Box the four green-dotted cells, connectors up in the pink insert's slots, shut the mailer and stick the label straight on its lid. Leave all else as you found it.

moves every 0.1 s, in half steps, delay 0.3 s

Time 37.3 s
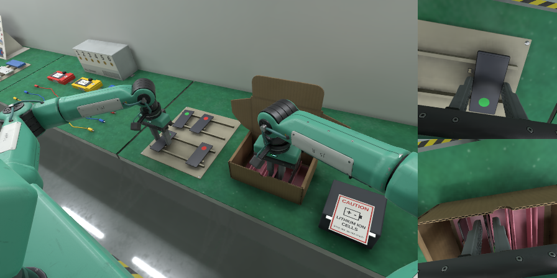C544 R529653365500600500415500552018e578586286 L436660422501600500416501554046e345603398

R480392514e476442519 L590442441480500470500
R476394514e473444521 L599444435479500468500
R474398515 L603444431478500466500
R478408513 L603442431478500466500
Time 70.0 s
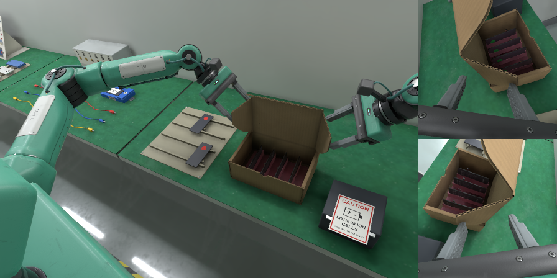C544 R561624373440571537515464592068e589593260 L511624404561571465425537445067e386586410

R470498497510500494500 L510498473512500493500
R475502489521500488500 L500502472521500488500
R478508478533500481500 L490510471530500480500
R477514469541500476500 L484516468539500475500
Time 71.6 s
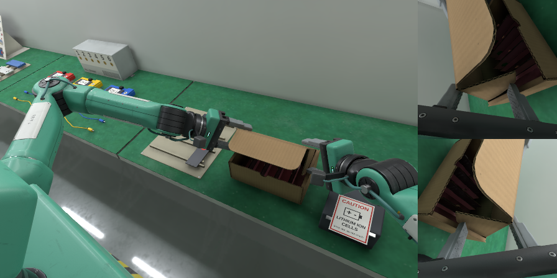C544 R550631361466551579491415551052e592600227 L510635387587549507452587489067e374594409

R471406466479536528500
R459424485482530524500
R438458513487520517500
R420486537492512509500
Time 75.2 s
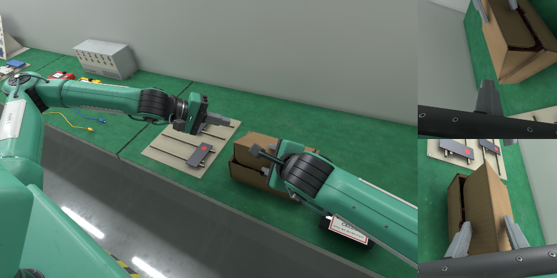C544 R524636366479562576539434565053e591596251 L500623394587548507453588491000e361584405

R498510492465500520500
R496510493464500521500
R496512493465500520500
R496514493469500518500
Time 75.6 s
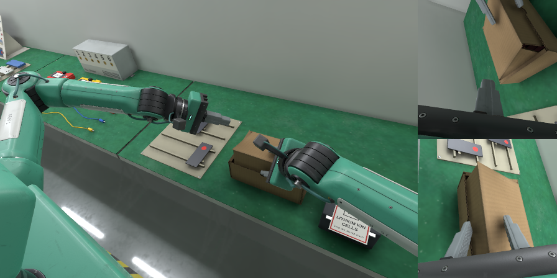C544 R524638365470573562546454576052e590591254 L500623394587548507453587490000e361584405

R496516493476500514500
R497518495483500510500
R498518497490500506500
R498518497493500504500
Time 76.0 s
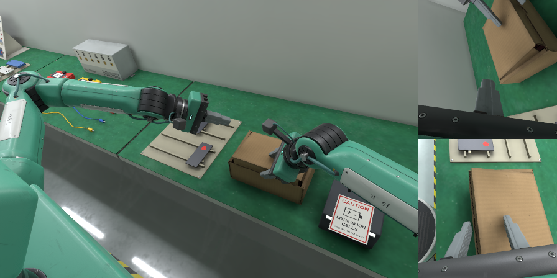C544 R523641364460580544551480584052e589593259 L500623394587548507453587490000e361584405

R498512497
R499510498
hold
hold
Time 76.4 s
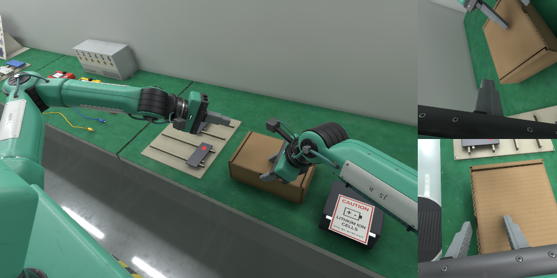C544 R523644364456581538552488585052e589594260 L500623394587548507452587490000e361584405

hold
hold
hold
L502500499
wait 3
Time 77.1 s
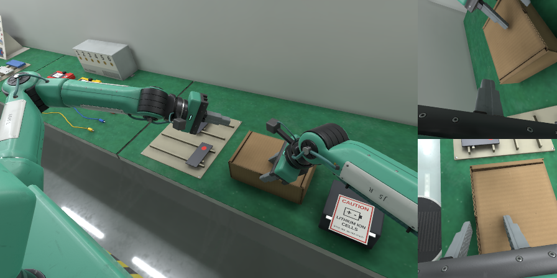C544 R523644364456581539552487585052e589595260 L500623394587548507453587490000e361584405

R499500498
R500490496
R503474489497506506500e503490489
R510462481496514514500e506488474
R519466466495522524500
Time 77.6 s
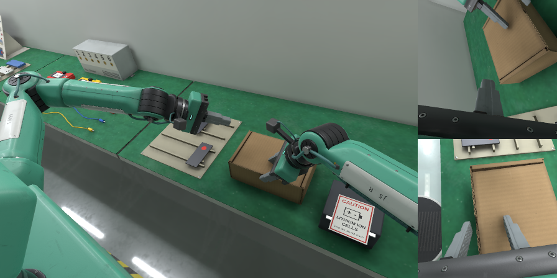C544 R523644364456581538552488585052e589594260 L500623394587548507452587490000e361584405

R526476453494528534500
R531482445492534542500
R531486442491538544468
R534488443490538543500
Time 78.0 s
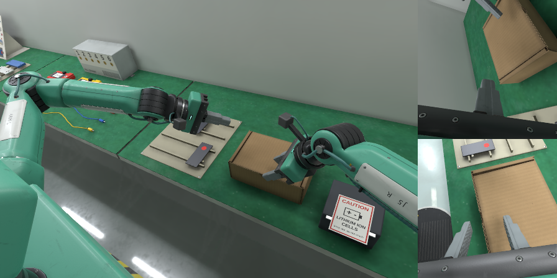C544 R526638357449575542565501576052e591594249 L500623394587548507453587490000e361584405

R532488444490538543500
R532488444492536542500
R535490445493538543500e485512402
R535492445491538544500e480508403
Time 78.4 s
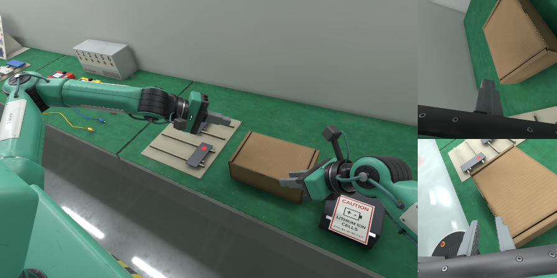C544 R534635345441560554579528555020e592600227 L500623394587548507453587490000e361584405

R535494445490538543500e476504407
R535494445490536543500
R536494447492536542500
R539496447493538543500
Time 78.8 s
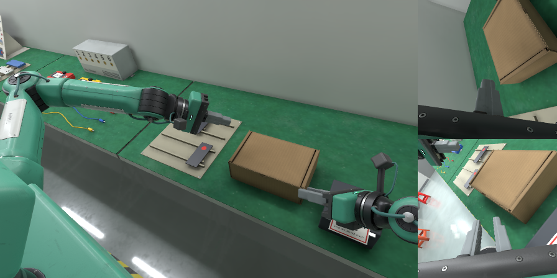C544 R541633334441545567577557530020e588601205 L500623394587548507452587490000e361584405

R539498447492538542500
R541498446490538543500
R542498448490536543500
R542500448490536543500
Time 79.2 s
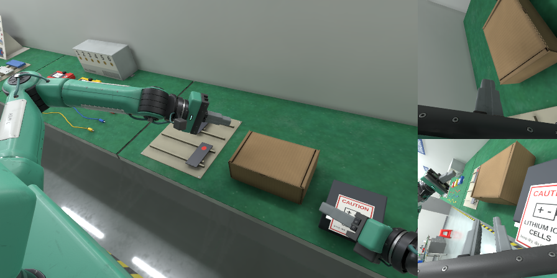C544 R550633322450532580560580506020e580601186 L500623394587548507452587490000e361584405

R541500446492536542500
R539500447492536542500
R536500451493534539500
R528500465494526529500
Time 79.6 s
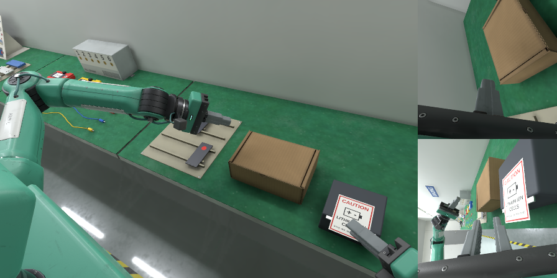C544 R559633311464524590531594488020e571596172 L500623394587548507452587490000e361584405

R519498477497516518500
R507500489498508508500
hold
R497498499
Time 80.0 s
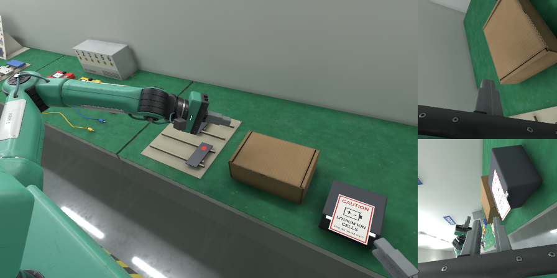C544 R566633303477521595506598480020e563592164 L500623394587548507452587490000e361584405

hold
R497500499
R498512501
R499526505
R498540513500498500500
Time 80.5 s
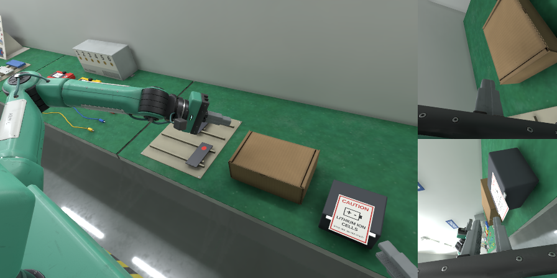C544 R566633303478521595504598479020e563592163 L500623394587548507452587490000e361584405

R498544520
R495536531
R491522536
R490510531
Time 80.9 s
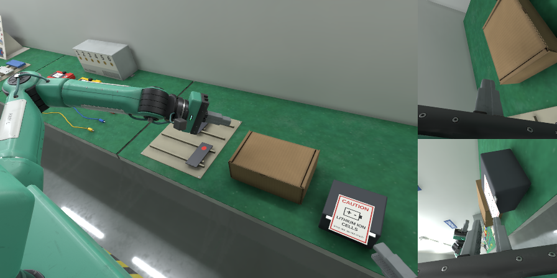C544 R566641305477521595505598480020e567595168 L500623394587548507452587490000e361584405

R492506523500500500480
R494502510
R497500502
hold
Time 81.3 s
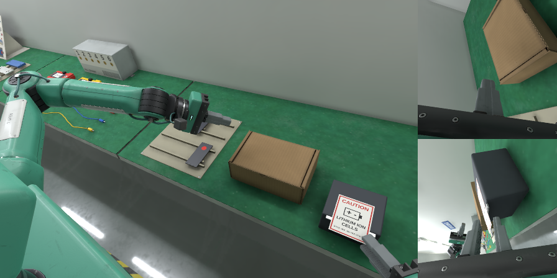C544 R565645312477521595504598480008e572598174 L500623394587548507452587490000e361584405

R497502499
R497498499 L503498498495496503500
R496492498 L511498496488494507500
R493478492499500498500 L521500492482490513500
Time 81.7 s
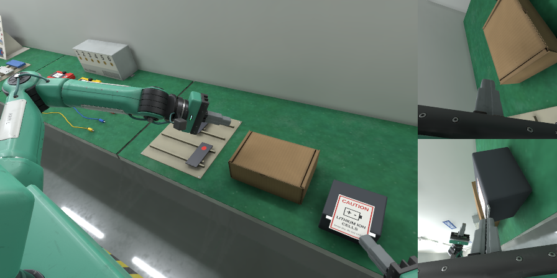C544 R565644313477520595505598481000e572598174 L500623394587548507452587490000e361584405

R491464489 L528502488473486518500
R483454487 L533500485468482521500e566466510
R475452496 L536498486466482522500e571462507
R463458519499500503500 L539500487465480523500
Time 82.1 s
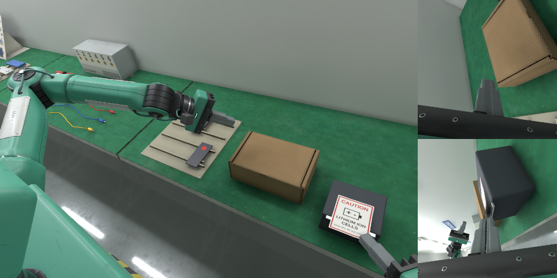C544 R564639311477521595505598480000e571597172 L506623392581558506445579472000e369581406

R457470541 L534502487466482522500
R464482542 L524500490477488516500
R476490530 L513498495487492510500
R484494521498500501500 L506498494491496505500
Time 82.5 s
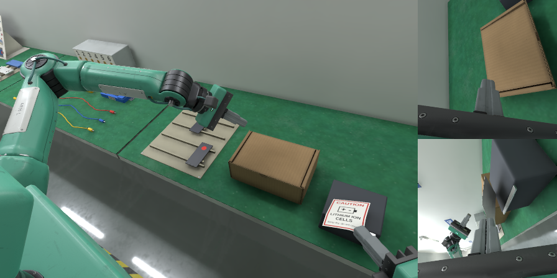C544 R557632315477521595504598479000e572596173 L513624390571570501440561449000e383574408

R485496518 L504498495493496504500
R484498521 L505498497493496504500
R484498521 L507498496491496505500
R484496521 L507500496491496505500
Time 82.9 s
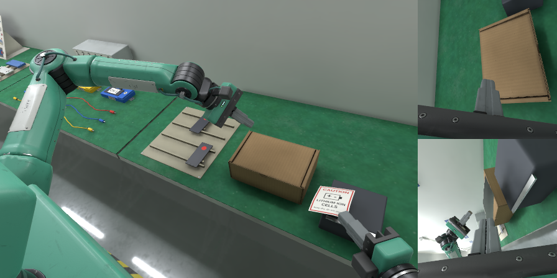C544 R553631321477521595503598479000e575599179 L516624389567574498439553441000e388573408

R484494521498500501500 L507500496491496505500
R478494526e527468547 L509498495490494506500e513502502
R474496538497500502500e535452568 L515498494484492509500e531492498
R467496551497500502500e540444588 L520498491482490513500e540492497
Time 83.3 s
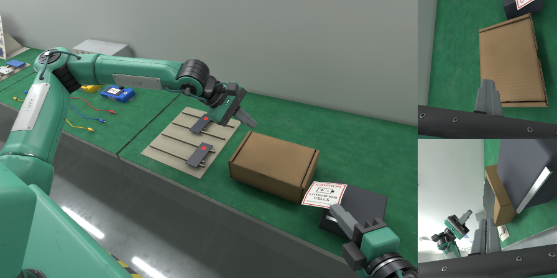C544 R550631325476521595503598479000e579598184 L518624388564577495439547436000e391573408

R466498557495500503500e537446599 L523498491480488514500
R457500569495500503500e536448618 L527498487473486518500
R449498583495500503500e531448641 L532498484468482521500
R447504591495500503500e521456652 L535504484470484520500
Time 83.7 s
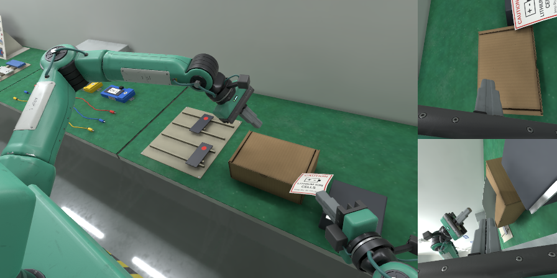C544 R545631335476523594501597476000e586588200 L522624387558581489440533427000e398572408

R448508590495500503500e510468645 L534508487474486515500
R457510578e501484622 L530516487484490509500
R465512560499500503500e497496594 L527522487493496504500
R479512535e497504559 L520520491
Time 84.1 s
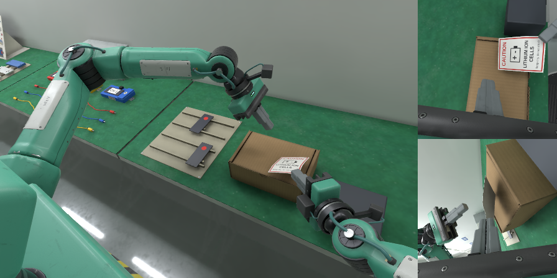C544 R534632354475526593498596472000e591579230 L530625384548585477446508416000e410573406

R490510515e500508528 L513516495500500500500
R495506503e502508511
Re500506507
hold
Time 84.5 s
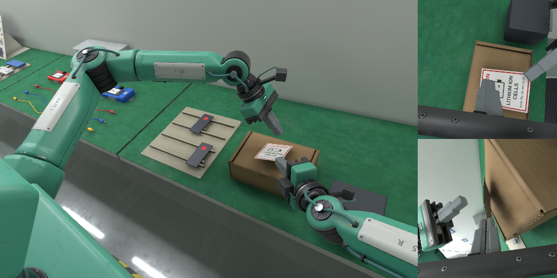C544 R530634363475526593497596472000e590578244 L534629382547585475448503415000e416575406

hold
hold
L499498498
R500500500 L500504500503500505500
R500506500499502498500 L501514502508498514500
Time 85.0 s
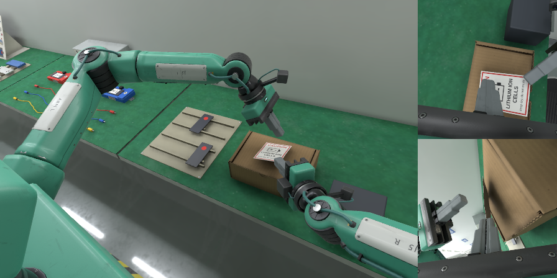C544 R529635364475526593497596472000e590578244 L534630382547585475448504415000e416575406

R501512502499506498500 L501528502514498524500
R499516503498506501500 L502542503519498533500
R498516501498506501500 L502548503520500530500
R498510501 L501544502514500520500
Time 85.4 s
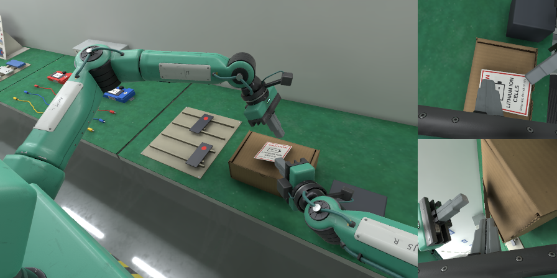C544 R530636364477527593497596472000e590578246 L535633382538590480448503414000e422573404

L497536499
R498498501 L496528500
R498498501 L496520500500500500500
R498498501 L497514499
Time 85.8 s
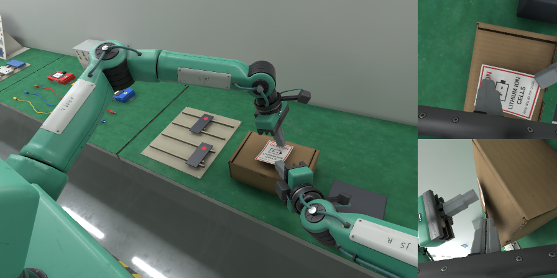C544 R530639364479528594496596471000e590579248 L536643383524596489448503415000e431572400

R498500501
L497516499
hold
hold
